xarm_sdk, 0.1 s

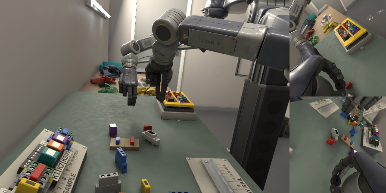R 454 -3 917, 0 0 -100, -1 100 0, 18, tips 15 30 124, 24 62 125, 6 63 125, -10 42 56, -22 42 51. L 364 192 1003, -1 0 -100, 0 100 0, 17, tips 15 -29 124, 24 -61 125, 7 -61 125, -10 -43 56, -22 -42 51. Base. Camera 470 817 1179, -8 -96 -28, -99 6 8
right.set_servo_cartesian([454.3, -3.4, 916.7, -180.0, -0.2, -179.2])
right.set_gripper_position(157)
right.move_thumb(14.9, 30.0, 124.2)
right.move_index(24.2, 62.2, 125.4)
right.move_middle(6.2, 63.1, 125.1)
right.move_ring(-10.2, 41.7, 56.2)
right.move_little(-21.9, 41.8, 51.0)
left.set_servo_cartesian([363.9, 191.7, 1002.8, -180.0, -0.4, -179.9])
left.set_gripper_position(152)
left.move_thumb(14.8, -29.1, 124.2)
left.move_index(24.1, -61.2, 125.2)
left.move_middle(6.7, -61.3, 125.1)
left.move_ring(-10.0, -42.8, 55.6)
left.move_little(-21.9, -41.9, 50.8)
base.move(0.0, 0.0, 0.0)

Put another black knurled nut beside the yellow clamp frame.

right.set_servo_cartesian([426.5, -33.8, 943.3, -179.9, -0.4, -179.7])
right.set_gripper_position(27)
right.move_thumb(16.9, 51.0, 117.2)
right.move_index(21.6, 51.4, 122.4)
right.move_middle(6.1, 53.1, 121.2)
right.move_ring(-10.2, 43.5, 55.4)
right.move_little(-21.4, 41.6, 51.4)
left.set_servo_cartesian([363.4, 191.0, 1003.3, -180.1, -0.4, -179.9])
left.set_gripper_position(19)
left.move_thumb(17.0, -49.6, 117.6)
left.move_index(21.8, -48.8, 120.5)
left.move_middle(6.3, -51.3, 120.3)
left.move_ring(-10.2, -43.1, 55.5)
left.move_little(-21.5, -41.9, 50.7)
base.move(0.0, -0.1, 0.0)
